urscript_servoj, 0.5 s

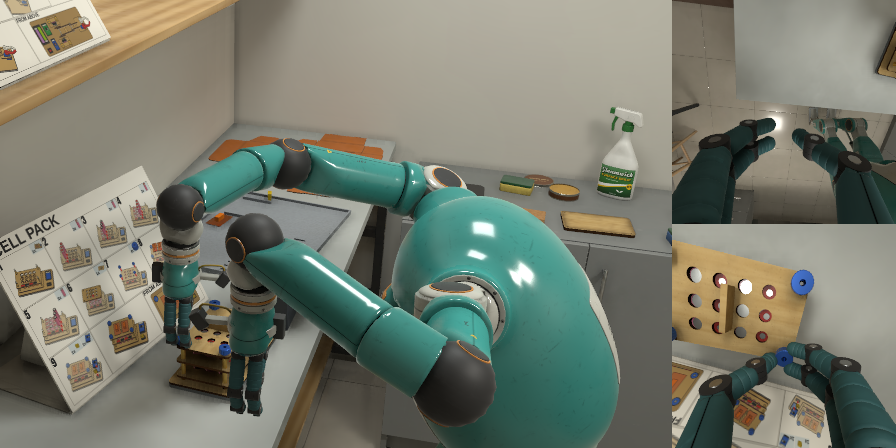R joints 136 15 -84 55 110 -91 -24, 516 144 99, 1 0 -100, -4 100 0, 7, tips 0 -15 145, 12 11 146, -12 7 145. L joints 114 115 -62 119 -63 103 -58, 361 392 171, 0 0 -100, -8 -100 0, 17, tips 0 18 145, 12 -17 146, -12 -17 147. Torso joints 380. Base. Camera 228 1321 858, 3 -91 -41, -100 -6 6
servoj([2.3757, 0.2612, -1.4736, 0.9571, 1.9157, -1.5804, -0.4118]) # right
rq_move(240) # right
set_thumb([0.000, -0.015, 0.145]) # right
set_index([0.012, 0.011, 0.146]) # right
set_middle([-0.012, 0.007, 0.145]) # right
servoj([1.9862, 2.0056, -1.0816, 2.0829, -1.0944, 1.8061, -1.0197]) # left
rq_move(220) # left
set_thumb([0.000, 0.018, 0.145]) # left
set_index([0.012, -0.017, 0.146]) # left
set_middle([-0.012, -0.017, 0.147]) # left
set_torso([0.380])
set_base([0.000, 0.000, 0.0000])

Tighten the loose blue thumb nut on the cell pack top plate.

servoj([2.4137, 0.2656, -1.5391, 0.9665, 1.9829, -1.5421, 0.6054]) # right
rq_move(255) # right
set_thumb([0.000, 0.010, 0.132]) # right
set_index([0.012, -0.010, 0.136]) # right
set_middle([-0.012, -0.008, 0.138]) # right
servoj([1.9887, 2.0068, -1.0789, 2.0811, -1.0928, 1.8096, -1.0210]) # left
rq_move(219) # left
set_middle([-0.012, -0.016, 0.147]) # left
set_torso([0.379])
set_base([0.000, 0.000, 0.0001])
